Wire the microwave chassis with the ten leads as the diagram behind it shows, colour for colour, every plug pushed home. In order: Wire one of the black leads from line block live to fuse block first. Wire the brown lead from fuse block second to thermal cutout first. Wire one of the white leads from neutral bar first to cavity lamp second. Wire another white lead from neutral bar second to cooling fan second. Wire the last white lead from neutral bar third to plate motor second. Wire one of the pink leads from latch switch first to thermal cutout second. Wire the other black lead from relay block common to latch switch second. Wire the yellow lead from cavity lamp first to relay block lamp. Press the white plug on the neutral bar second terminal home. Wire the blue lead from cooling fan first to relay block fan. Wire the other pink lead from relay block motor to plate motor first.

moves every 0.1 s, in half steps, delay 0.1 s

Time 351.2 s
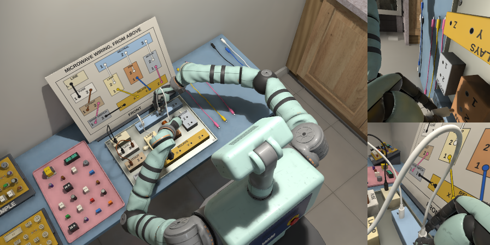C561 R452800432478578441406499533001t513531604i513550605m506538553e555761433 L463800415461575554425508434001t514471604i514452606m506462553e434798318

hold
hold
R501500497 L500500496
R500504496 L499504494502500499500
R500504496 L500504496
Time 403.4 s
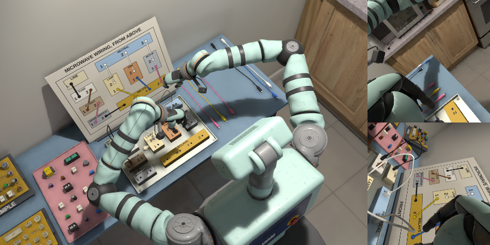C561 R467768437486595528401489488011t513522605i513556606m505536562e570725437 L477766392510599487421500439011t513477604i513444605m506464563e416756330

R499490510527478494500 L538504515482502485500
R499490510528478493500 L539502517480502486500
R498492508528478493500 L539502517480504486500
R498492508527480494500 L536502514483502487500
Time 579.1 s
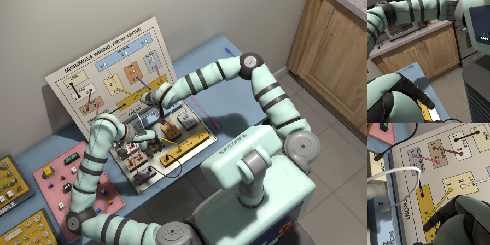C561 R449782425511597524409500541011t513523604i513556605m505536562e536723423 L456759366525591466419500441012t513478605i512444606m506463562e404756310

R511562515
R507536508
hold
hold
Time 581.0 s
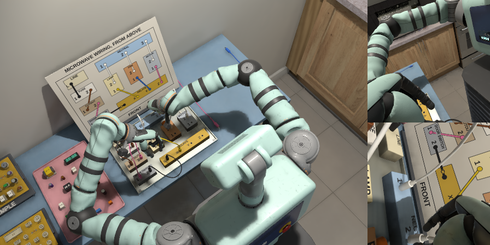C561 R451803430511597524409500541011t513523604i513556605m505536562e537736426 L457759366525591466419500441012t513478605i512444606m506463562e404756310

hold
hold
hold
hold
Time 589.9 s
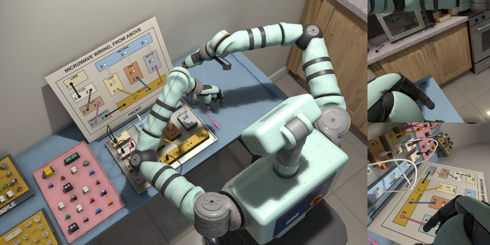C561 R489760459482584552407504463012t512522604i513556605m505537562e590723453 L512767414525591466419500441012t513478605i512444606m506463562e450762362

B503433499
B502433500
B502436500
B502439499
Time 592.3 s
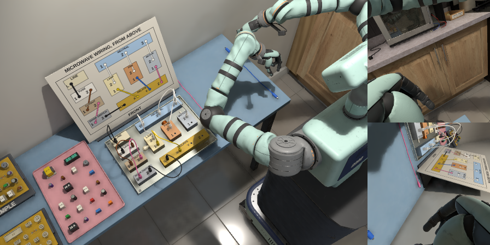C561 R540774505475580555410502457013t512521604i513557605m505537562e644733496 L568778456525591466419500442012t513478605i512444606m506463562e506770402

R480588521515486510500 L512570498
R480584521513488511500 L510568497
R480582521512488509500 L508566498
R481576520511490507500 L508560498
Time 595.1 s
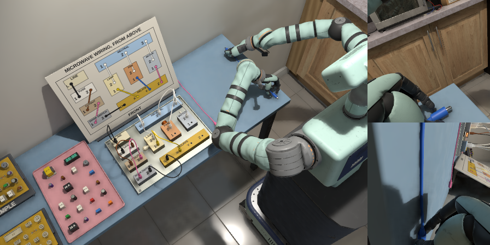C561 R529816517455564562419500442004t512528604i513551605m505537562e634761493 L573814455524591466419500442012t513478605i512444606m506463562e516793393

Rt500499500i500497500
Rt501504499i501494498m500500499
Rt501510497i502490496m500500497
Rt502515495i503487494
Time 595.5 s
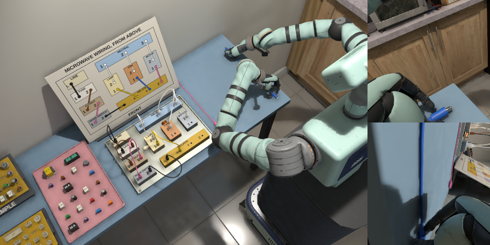C561 R529816517455564562419500442002t512528604i513549606m505537562e634761493 L573814455524591466419500442012t513478605i512444606m506463562e516793393

Ri502488495m500500497
Ri502487495m500500497
hold
Rt502511496i502489496m500500497
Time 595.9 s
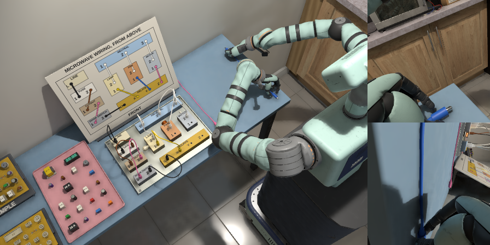C561 R529816517455564562419500442001t512530604i513549605m505537558e634761493 L573814455524591466419500442012t513478605i512444606m506463562e516793393

R502494495t502513495i502487495
R503474494m500500498
R506448490t501509497i501491497m500500498 L501498497
R508428482t501505499i501495499m500500498
R512416477t501506498i501494498e519450512 L502498496
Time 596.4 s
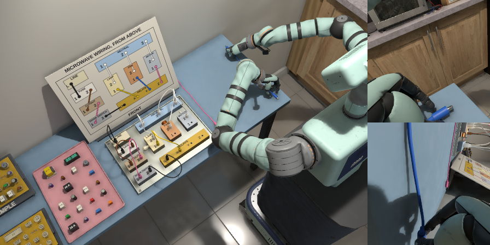C561 R529811517455564562419500442001t513530604i513549605m505537555e636759494 L573814455524591466419500442012t513478605i512444606m506463562e516793393

R517410474t501508498i501492498e520444512
R520406470t501510497i502490497m500501499e524448510
R521406465t501511496i502489496 L501496497
R526408460t501512496i502488495
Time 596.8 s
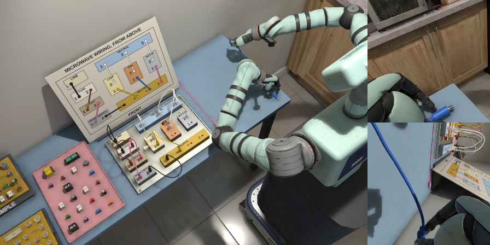C561 R533791511455564563419500442001t513530604i513549605m505537554e642748496 L573814455524591466419500442012t513478605i512444606m506463562e516793393

R530410455t501513495i502486494 L501498497
R532414452i502487495
R533420449
R534428451 L501496497
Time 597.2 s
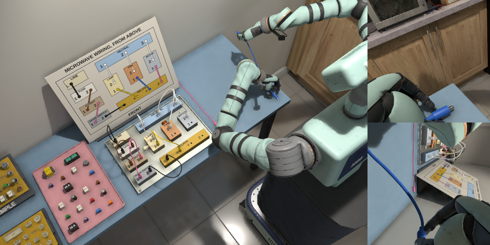C561 R539772502455564563419500442001t513530604i513549605m505538553e649737497 L573814455524591466419500442012t513478605i512444606m506463562e516793393

R530448455
R523464464
R513482479
Rt502511496i502489496m500500499
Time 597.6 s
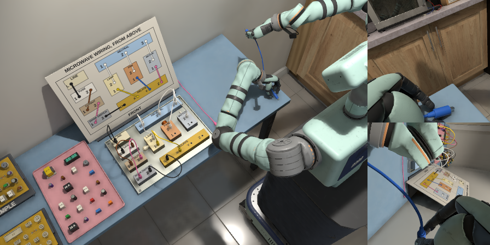C561 R546761493455564563419500442001t513530604i513549605m505538553e654730496 L573814455524591466419500442012t513478605i512444606m506463562e516793393

Rt501507498i501493498
Rt501505499i500495499m500499500
R501496497m500499501
Ri501494498
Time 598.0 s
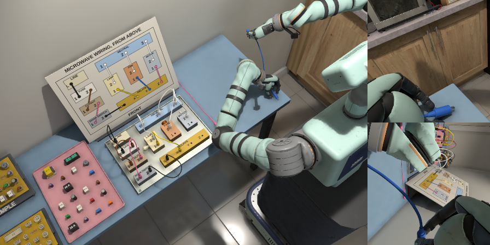C561 R546760493455564562419500442002t513529604i513549605m505538553e655729496 L573814455524591466419500442012t513478605i512444606m506463562e516793393

Rm500500501
hold
hold
L503498494
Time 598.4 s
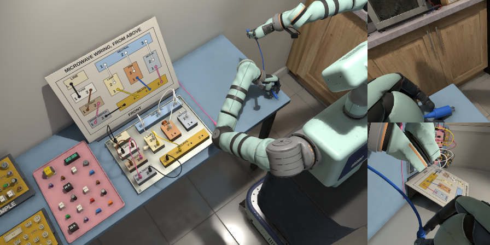C561 R546760492455564562419500442002t513529604i513549605m505537554e655729496 L573814455524591466419500442012t513478605i512444606m506463562e516793393

L506498490
hold
L502498495
hold
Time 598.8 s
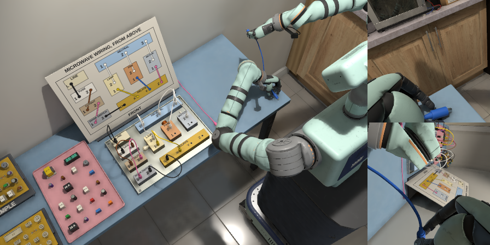C561 R546760492455564562419500442002t513529604i513549605m505537554e655729496 L574814454524591466419500442012t513478605i512444606m506463562e516794392

hold
Lt499497500i500504500
Lt500494500i501506500
Li501506500
Lt500495500i501507500
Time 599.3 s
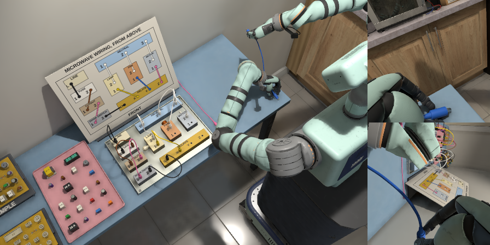C561 R546760493455564562419500442002t513529604i513549605m505537554e655729496 L574814454524591466419500442008t513476605i513446606m506463562e516794392

Lt500495500i501506500
Lt500499499i500503499
Lt500495498i500505498
Lt501490496i501509496m500500497
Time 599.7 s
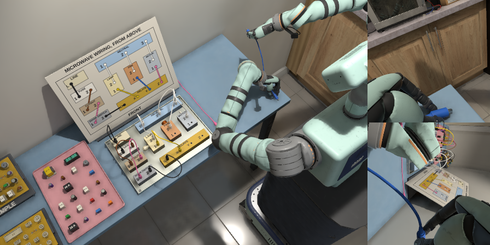C561 R546760493455564562419500442002t513529604i513549605m505537554e655729496 L574814454524591466419500442003t513472605i513451606m506463562e516794392

Lt501488496i502511496
hold
Lm500500497
hold
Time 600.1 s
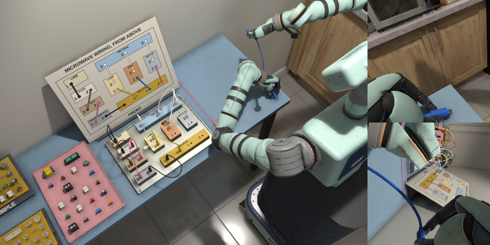C561 R546760493455564562419500442002t513529604i513549605m505537554e655729496 L574814454524591466419500442001t513471604i513452605m506463559e516794392

Lm500500497
L500494500
R504496491497502502500 L497478502503498501500m500500498
R506496485492504502500 L493462504504498502500
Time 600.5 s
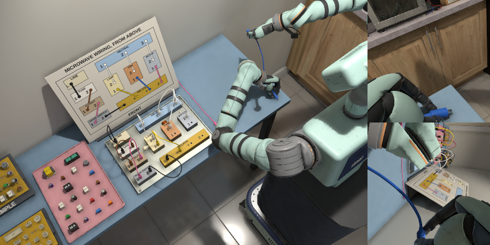C561 R546760492455564562419500442002t513529604i513549605m505537554e655729496 L574814454524591466419500442001t513471604i513452605m506463556e516794392

R502496483485510502500 L490458506507498505500m500500498
R497496486479514503500 L489462504512498509500
R494496490477518504500 L488464502513498511500
R492496491475520505500 L488466502513498511500m500499498
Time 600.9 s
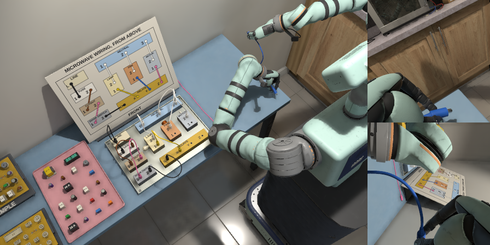C561 R546760490459571557414491450002t513529604i513549605m505537554e654729496 L571806456520594473420500440001t513471604i513452605m506463554e512789394

R491496492472520507500 L488466502513498511500
R491494492471520505500 L488468502514498513500e492488502
R492494491471520505500 L488468502516496512500
R492496491472522507500 L488468502516496512500
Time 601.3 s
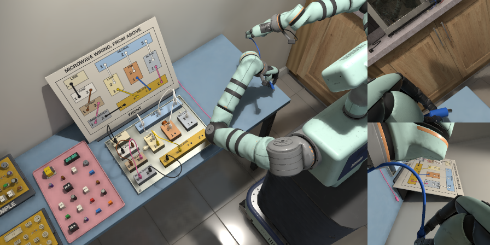C561 R544760488464581546408478467002t513529604i513549605m505537554e652731496 L568799457512598484421499439002t513471604i513452605m506462553e510785394

R491498492472522507500 L488468502516498512500
R492496493471520505500 L488468502514498513500
R492496493471520505500 L488468502514498513500
R492496493471522505500 L488468502516498512500
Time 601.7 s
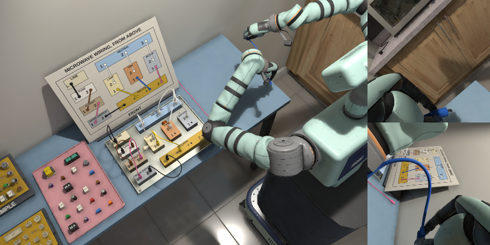C561 R542760486467589532406469489002t513529604i513549605m505537554e650732497 L565792459503600496422499437002t513471604i513452605m506462552e507782395

R493496492471522505500 L488470502516496512500
R492496491472520507500 L488470502514496513500
R492498491472520507500 L489468501514498513500
R493498492471522505500 L488468502516498512500e497490502
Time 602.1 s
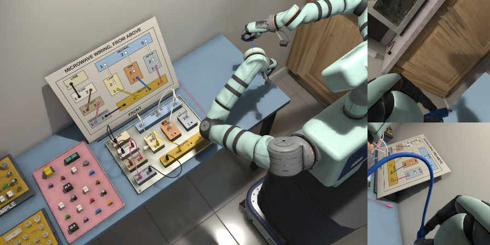C561 R540760484467593516407465512002t513529604i513549605m505537554e647734497 L562786460493600507424500435002t513471604i513452605m506462552e504778395

R493498492471522505500 L488468502516496512500e497492502
R493498492471520505500 L489470501516496512500
R492498493471520505500 L488470502515498514500
R492496493472522507500 L489470504515498514500
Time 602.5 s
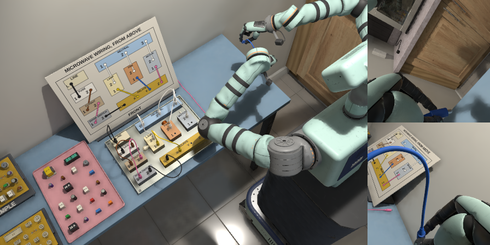C561 R539760483465594500412467535002t513529604i513549605m505537554e646735497 L558780461484597519426501433002t513471604i513452605m506462552e503775395

R493498492472522507500 L489468504516496512500
R495498491472520504500 L488468502516496512500
R493498492471520505500e493502499 L489470501516498512500
R493498492472522507500 L489470501516498512500
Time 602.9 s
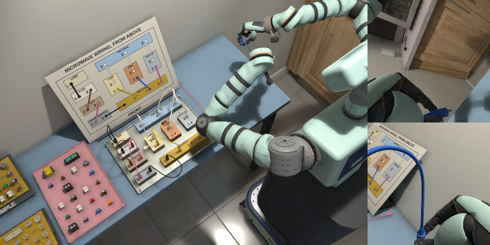C561 R537760481460590485421474556002t513529604i513549605m505537554e644737496 L555773463474592530427502432002t513471604i513452605m506462552e501771396

R493498492471522505500 L488470502514496513500
R493498492471520505500 L488470502514496513500e501494502
R495500491471520505500 L488470502516498512500
R495500491471522505500 L489470504517498513500
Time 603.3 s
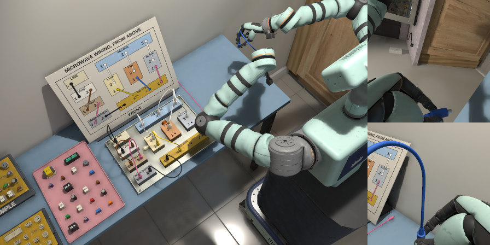C561 R534760480453584472433486572002t513529604i513549605m505537554e642738496 L552767464465585539428503430002t513471604i513452605m506462552e501769396

R493500492472522507500 L489470504515496514500
R494498494473518506500 L489472501513496511500
R497498495483512503500 L494482501508498507500
L499492498504500502500
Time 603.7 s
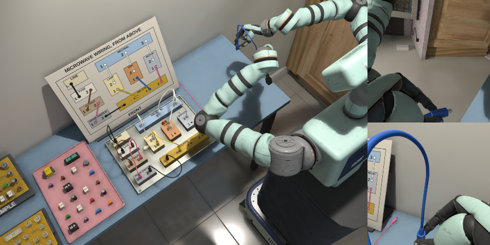C561 R533761478445575463444500583002t513529604i513549605m505537554e641740496 L549761466457577547430504429002t513471604i513452605m506462552e500767396

R502496496
hold
hold
Lt502490497
R500498500
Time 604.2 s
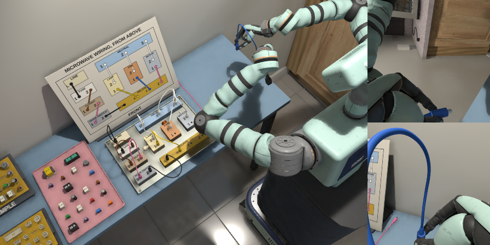C561 R533761478444574463445500584002t513529604i513549605m505537554e641740496 L549761466457576548430505429002t513471604i513452605m506462552e500767396

L503498498
R502496499
hold
hold
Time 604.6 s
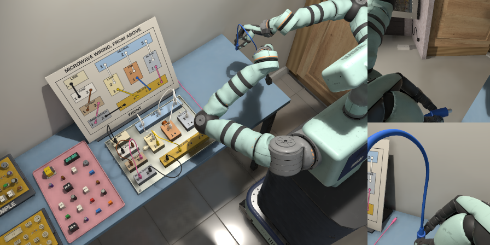C561 R533761478444575463445500584002t513529604i513549605m505537554e641740496 L549761466457576548430505429002t514471604i513452605m506462552e500767396

hold
B499502500
B497508500
B494518500
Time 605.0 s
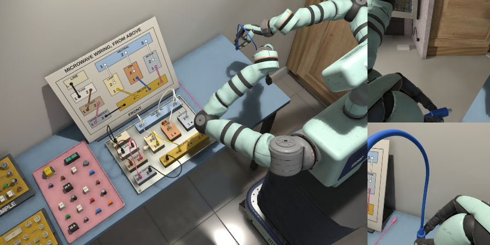C561 R533761478444574463445500584002t513529604i513549605m505537554e641740496 L549761465457577548430504429002t514471604i513452605m506462552e500767396

B491527500
B488535501
Rt501507498m500500501 B486543501
B484550500
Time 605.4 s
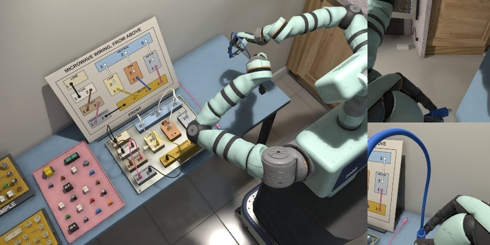C561 R524761466444574463445500584002t513529604i513549605m505537554e633740486 L540761454457576548430504429002t514471604i513452605m506462552e493767386

B482555500
B480559501
B479562501
B479563501
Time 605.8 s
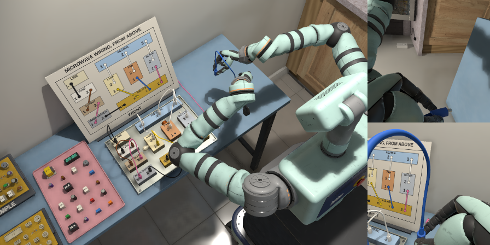C561 R508761445444574463445500584001t513529604i513549605m505537555e618740466 L525761433457576548430504429002t514471604i513452605m506462552e478767366

B478563501
B479561501
B481559501
B482554500
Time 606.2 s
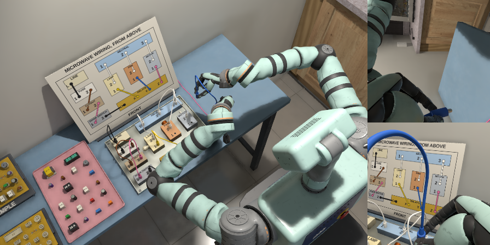C561 R491760420445575463445500583001t513529604i513549605m505537555e601740442 L507761408457576548430505429002t514471604i513452605m506462552e461767342

B484548500
B486541501
B489534501
B492525500
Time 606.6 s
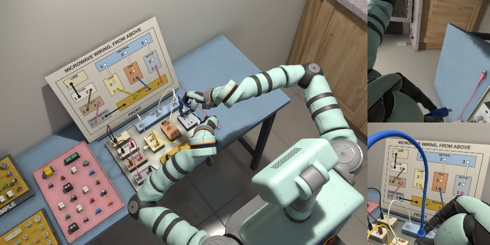C561 R478761403445575463445500583001t513529604i513549605m505537555e587740424 L494761390457576548430505429002t514471604i513452605m506462552e447767323

B494516500
B497507500
hold
hold
